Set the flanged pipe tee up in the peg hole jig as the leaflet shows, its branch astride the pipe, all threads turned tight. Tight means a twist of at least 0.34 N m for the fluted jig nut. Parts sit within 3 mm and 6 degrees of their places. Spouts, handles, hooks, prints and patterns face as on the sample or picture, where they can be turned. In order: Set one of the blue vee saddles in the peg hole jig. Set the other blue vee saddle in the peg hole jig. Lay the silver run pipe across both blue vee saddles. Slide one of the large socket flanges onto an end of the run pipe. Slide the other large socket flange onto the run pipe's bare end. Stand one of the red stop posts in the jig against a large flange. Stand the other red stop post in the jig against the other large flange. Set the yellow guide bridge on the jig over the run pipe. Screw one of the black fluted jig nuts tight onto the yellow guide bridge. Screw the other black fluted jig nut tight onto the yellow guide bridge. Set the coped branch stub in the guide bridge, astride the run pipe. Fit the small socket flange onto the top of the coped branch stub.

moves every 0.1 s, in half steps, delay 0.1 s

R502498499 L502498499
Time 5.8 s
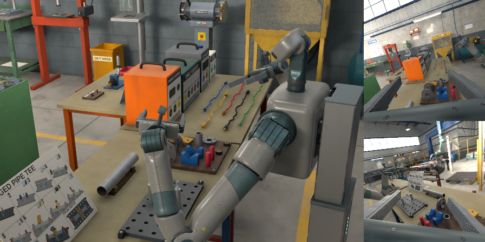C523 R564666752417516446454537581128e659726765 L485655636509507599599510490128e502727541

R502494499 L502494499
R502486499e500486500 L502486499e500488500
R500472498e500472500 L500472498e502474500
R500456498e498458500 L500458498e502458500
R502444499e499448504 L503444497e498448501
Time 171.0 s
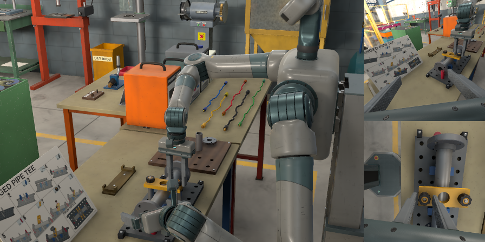C523 R496720623500600500405500531043e518630702 L475684524458541581589500546128e573705477

R503498503500366500500
R503498503500366500500
R502498500500366500500
R502498500500364500500e493476488
R502498500500364500500
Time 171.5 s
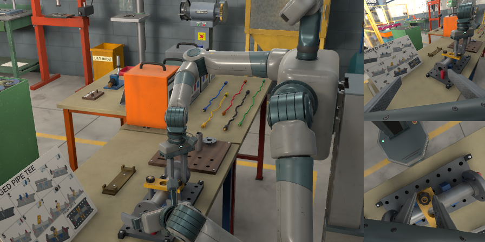C523 R496720623500600500432500427043e517623700 L475684524458541581589500546128e573705477

R502498500500366500500
R504500501500366500500
R504498501500366500500
R501496502500366500500e496478493
R501498502500366500500
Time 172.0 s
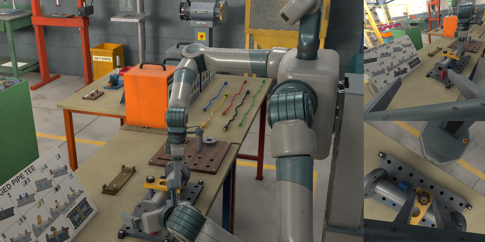C523 R496720623500600500527500404043e516619698 L475684524458541581589500546128e573705477

R502498500500366500500
R502498500500368500500
R503498503500402500500
R504500501500446500500
hold
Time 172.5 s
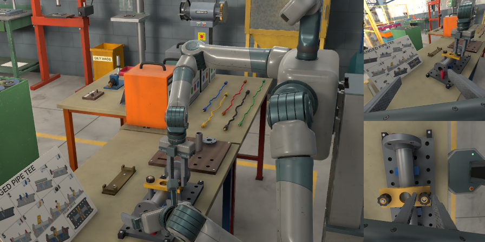C523 R496720623500600500589500454043e515616697 L475684524458541581589500546128e572705477

R502498500
hold
R502498500500502500483
hold
R504498501
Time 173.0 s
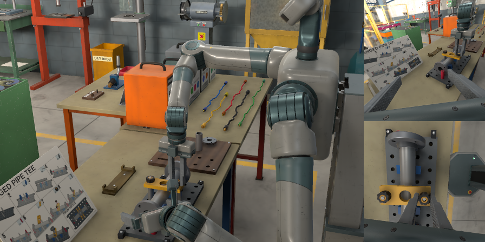C523 R496720623500600500590500457031e515616697 L475684524458541581589500546128e573705477

hold
R504498501500502500500e499492498
R504498501500538500500
R504498501500582500500
R504498501500618500500
R504498501500632500500
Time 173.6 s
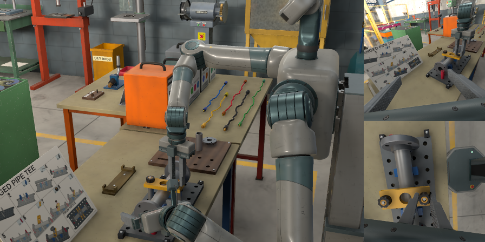C523 R496720623500600500574500432031e515617697 L475684524458541581589500546128e573705477

R504498501500636500500e504518509
R504498501500636500500
R504498501500636500500
R504498501500636500500
R504498501500636500500
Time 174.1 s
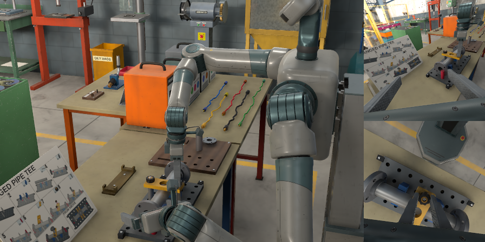C523 R496720623500600500480500402031e516621699 L475684524458541581589500546128e573705477

R504498501500636500500e503522503
R504498501500636500500
R504498501500638500500
R504498501500638500500e505524505
R504498501500636500500
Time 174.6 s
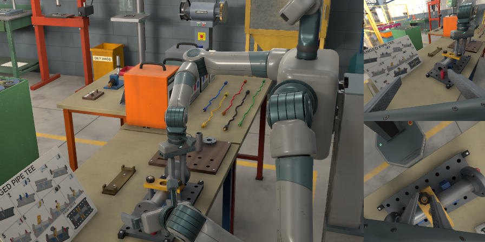C523 R496721623500600500405500469031e518627701 L475684524458541581589500546128e573705477

R504498501500636500500
R504498501500636500500e505526503
R504498501500636500500
R504498501500636500500
R504498501500636500500e507530504
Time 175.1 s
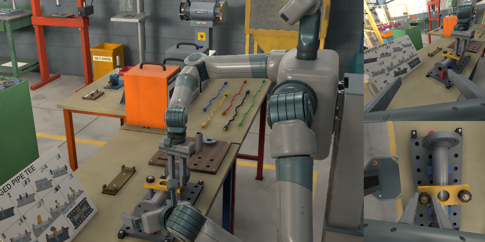C523 R496721623500600500425500566031e519632702 L475684524458541581589500546128e573705477

R504498501500636500500
R504498501500636500500e506526501
R504498501500638500500
R504498501500638500500
R504498501500636500500
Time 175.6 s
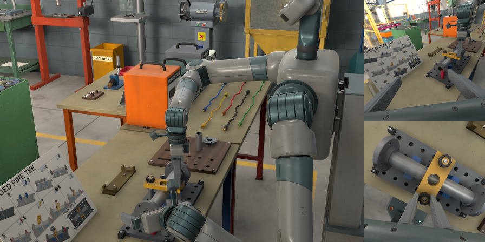C523 R496721623500600500509500600031e520637703 L475684524458541581589500546128e573705477

R504498501500636500500e508530500
R504498501500634500500
R504498501500600500500
R504498501500554500512
hold
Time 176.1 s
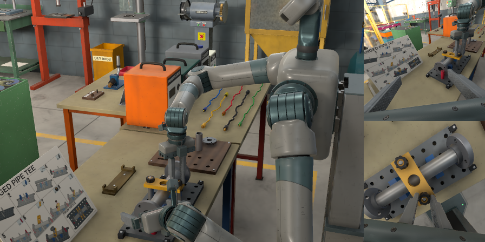C523 R496721623500600500590500543031e523645703 L475684524458541581589500546128e573705477

hold
hold
R501500502500496500500
R501498502500464500500
R501498502500422500500
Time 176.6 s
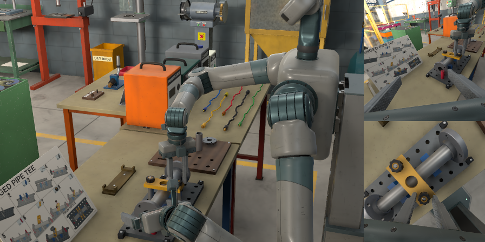C523 R496721623500600500592500540043e523645703 L475684524458541581589500546128e573705477

R502498500500388500500
R502498500500376500500e490466500
R504498501500372500500
R502498500498372500500
R504498501498372500500
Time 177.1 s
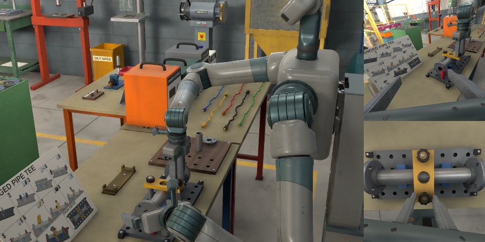C523 R496721623500600500529500596043e521638703 L475684524458541581589500546128e573705477

R502498500498372500500e491472494
R503498503500372500500
R502498500500372500500
R502498500500372500500
R502498500500372500500e493472496
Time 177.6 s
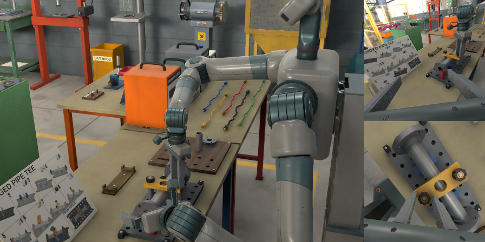C523 R496721623500600500437500577043e519632702 L475684524458541581589500546128e573705477

R503498503500372500500
R504498501500372500500
R501498502500372500500
R502498500498372500500e494474492
R501498502498372500500
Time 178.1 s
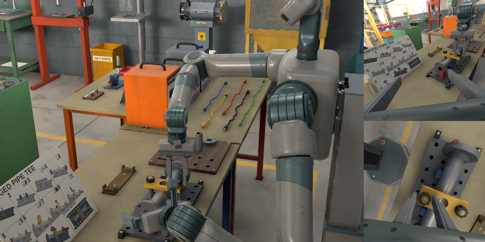C523 R496721623500600500400500490043e517627701 L475684524458541581589500546128e573705477

R503498503500372500500
R504498501500372500500
R502498500500372500500
R502498500500372500500
R502498500500372500500e494478490
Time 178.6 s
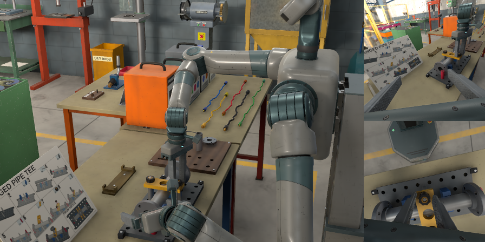C523 R496721623500600500453500412043e516622699 L475684524458541581589500546128e573705477

R504498501500372500500
R502498500500372500500
R503498503500372500500
R502498500500372500500
R501498502500372500500e496482493
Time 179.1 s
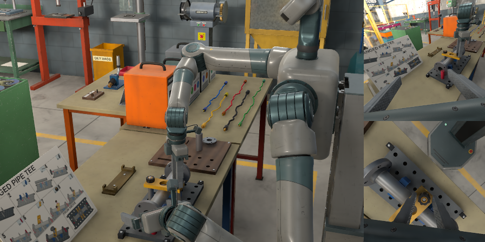C523 R496721623500600500538500408043e516618698 L475684524458541581589500546128e573705477

R502498500500374500500
R502498500500406500500
R504498501500448500500
hold
hold
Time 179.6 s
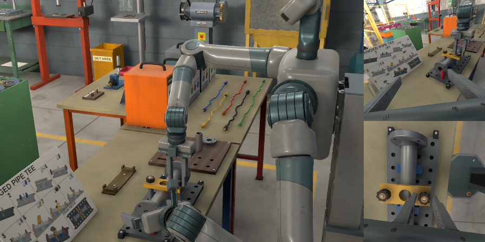C523 R496721623500600500593500464043e515615697 L475684524458541581589500546128e573705477

hold
R502498500500502500483
hold
hold
hold
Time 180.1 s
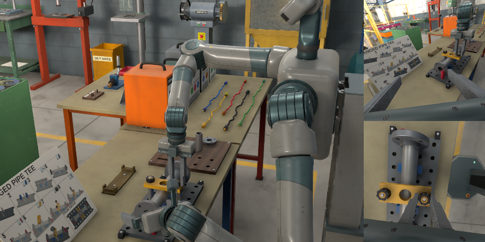C523 R496721623500600500593500464031e515615697 L475684524458541581589500546128e573705477

R504498501500502502500
R504498501500536502495
R504498501500582500500e501508504
R504500501500618500500
R504500501500632500500
R504500501500636500500
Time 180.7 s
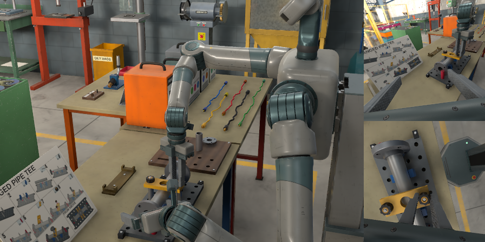C523 R496721623500600500565500424031e515616697 L475684524458541581589500546128e573705477

R504500501500636500500e503520505
R504500501500638500500
R504500501500636500500
R504500501500636500500e503518505
R504500501500636500500
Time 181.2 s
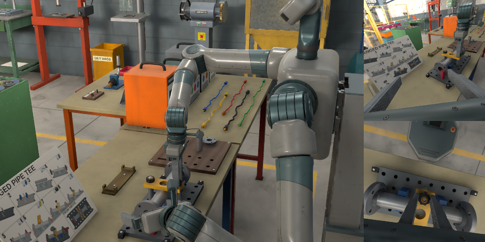C523 R496721623500600500458500409031e517622699 L475684524458541581589500546128e573705477

R504500501500636500500
R504500501500636500500
R503500503500636500500
R503500503500638500500
R503500503500638500500e505526503
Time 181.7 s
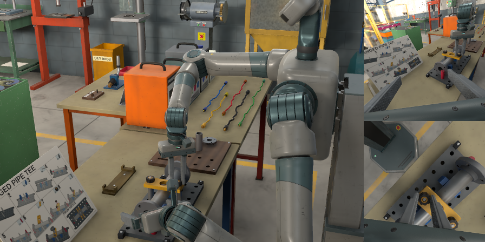C523 R496721623500600500400500491031e518627701 L475684524458541581589500546128e572705477

R504500501500636500500
R504500501500636500500
R504500501500636500500e505526503
R504500501500636500500
R504500501500636500500
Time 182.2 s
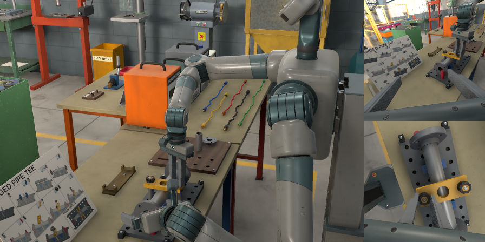C523 R496721623500600500434500575031e519632702 L475684524458541581589500546128e573705477

R504500501500636500500
R504500501500636500500e508530502
R504500501500638500500
R504500501500638500500
R504500501500636500500
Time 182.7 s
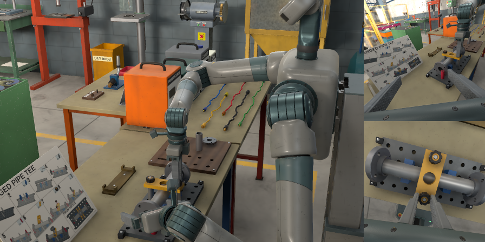C523 R496721623500600500532500595031e521638703 L475684524458541581589500546128e573705477

R504500501500632500500e510532502
R504500501498598500500
R504498501500554500512
hold
hold
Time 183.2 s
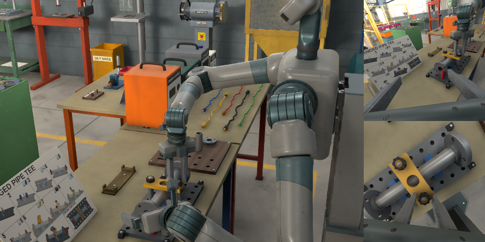C523 R496721623500600500588500547043e522644703 L475684524458541581589500546128e573705477

hold
R502500500498498500500
R502500500498462500500
R502498500500418500500
R501496502500382502500
R504498501500368500500e488464497
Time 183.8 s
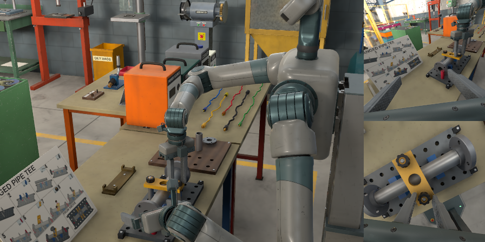C523 R496721623500600500571500571043e522642703 L475684524458541581589500546128e573705477

R503498503500364500500
R502498500500364500500
R502498500500364500500
R504498501500364500500e490470491
R502498500498364500500
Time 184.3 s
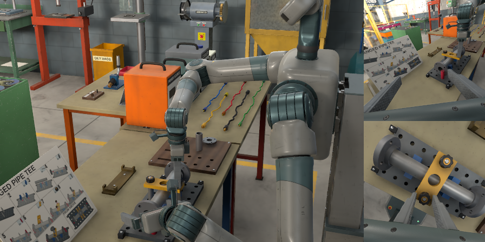C523 R496721623500600500485500599043e520636702 L475684524458541581589500546128e573705477

R501498502498364500500
R502498500500364500500
R504498501500364500500e490470489
R504498501500364500500
R501498502500364500500
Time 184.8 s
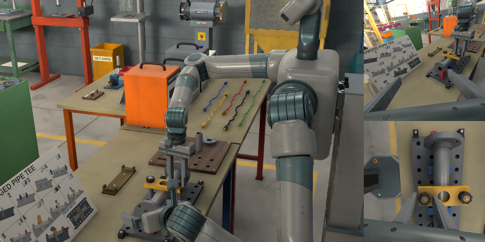C523 R496721623500600500404500527043e518628701 L475684524458541581589500546128e573705477

R501498502500364500500
R501498502500364500500
R504498501500364500500e494472492
R504498501500364500500
R502498500500364500500
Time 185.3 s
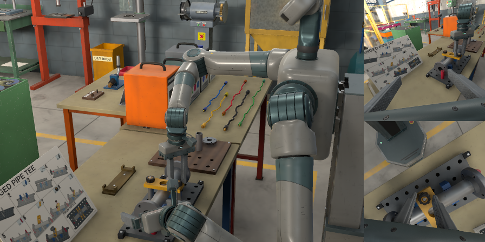C523 R496721623500600500421500438043e517624700 L475684524458541581589500546128e573705477

R502498500500364500500
R502498500500364500500
R503498503500364500500
R503498503500364500500e493478486
R504498501500364500500
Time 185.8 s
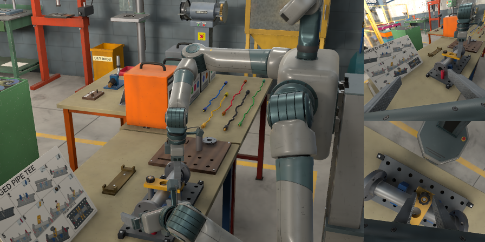C523 R496721623500600500514500401043e516619698 L475684524458541581589500546128e573705477

R502498500500364500500
R502498500500366500500
R502498500500402500500
R504498501500446500500
hold
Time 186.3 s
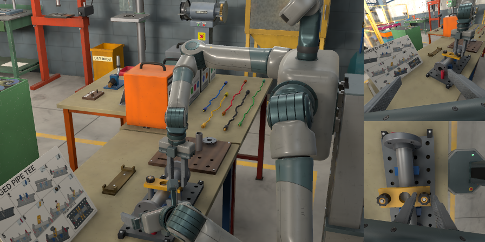C523 R496721623500600500590500457043e515615697 L475684524458541581589500546128e572705477

hold
R501498502
R501498502500500500483
hold
hold
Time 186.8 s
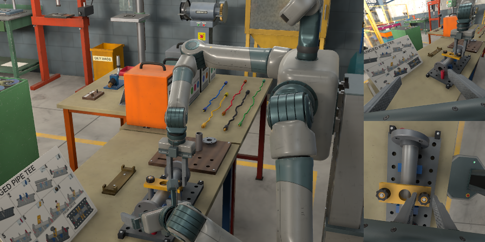C523 R496721623500600500593500464031e515615697 L475684524458541581589500546128e572705477

hold
R504498501500504502500
R504498501500538500500
R504498501500584500500e500508500
R504500501500618500500
R504500501500632500500
